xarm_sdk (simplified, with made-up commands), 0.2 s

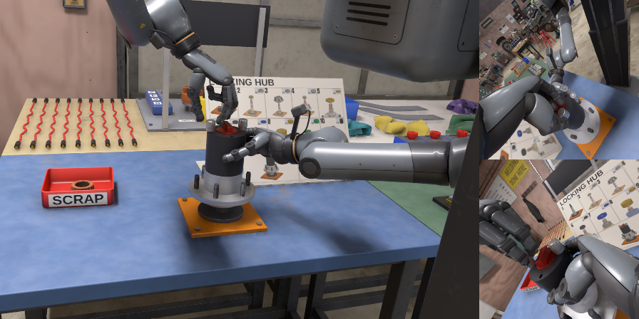R 479 20 168, 42 86 -29, 89 -46 -5, 76, tips 10 1 123, 28 93 125, 6 95 124, -17 95 121. L 489 57 241, 0 0 -100, 61 79 0, 25, tips 16 -26 123, 25 -68 125, 6 -67 125, -13 -40 67. Base. Camera -294 539 505, 76 -55 -36, -56 -83 8
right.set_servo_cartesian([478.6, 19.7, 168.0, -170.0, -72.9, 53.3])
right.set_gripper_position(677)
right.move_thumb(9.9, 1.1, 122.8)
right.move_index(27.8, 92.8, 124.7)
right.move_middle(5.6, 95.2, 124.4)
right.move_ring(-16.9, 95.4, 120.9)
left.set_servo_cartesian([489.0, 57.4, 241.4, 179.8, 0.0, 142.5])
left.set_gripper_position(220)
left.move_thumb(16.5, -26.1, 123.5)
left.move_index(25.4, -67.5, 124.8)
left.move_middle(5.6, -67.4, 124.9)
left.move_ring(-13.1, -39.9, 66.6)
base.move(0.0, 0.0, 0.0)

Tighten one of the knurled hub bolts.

right.set_servo_cartesian([477.2, 17.5, 163.7, -168.9, -72.4, 52.1])
right.set_gripper_position(545)
right.move_thumb(14.5, 42.8, 117.8)
right.move_index(27.8, 68.8, 124.7)
right.move_middle(4.6, 82.0, 123.7)
right.move_ring(-15.9, 89.4, 121.9)
left.set_servo_cartesian([488.4, 56.3, 240.3, 180.0, 0.6, 170.0])
left.set_gripper_position(217)
left.move_thumb(16.4, -26.2, 123.5)
left.move_index(24.9, -67.6, 124.7)
left.move_middle(5.6, -67.3, 124.9)
left.move_ring(-13.2, -39.9, 66.6)
